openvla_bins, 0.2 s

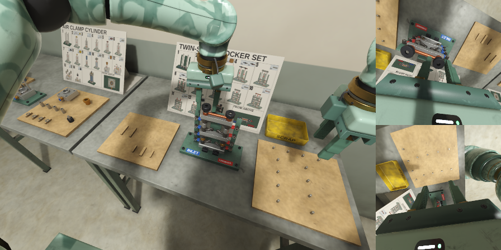R 306 42 370, 0 69 72, -35 68 -65, 50. L 55 -56 481, 0 69 72, -98 -15 14, 34. Base. Camera 522, 0 -69 -72

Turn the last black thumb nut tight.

128 128 128 128 128 128 116 127 128 128 128 65 62 79 128 128 128
